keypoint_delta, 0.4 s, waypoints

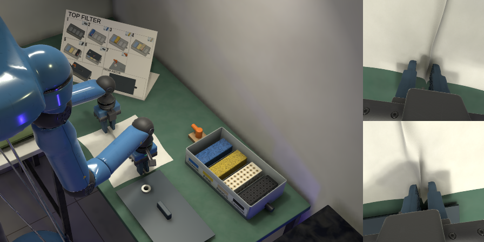R -66 1448 1192, 0 100 0, 82 0 58, 17. L -216 1448 1403, 0 100 0, -81 0 -58, 24. Base. Camera 1461, 4 70 71, 100 -5 0

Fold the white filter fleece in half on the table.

R500502499513501509489501492 L501503501513499510483500489 B500500500
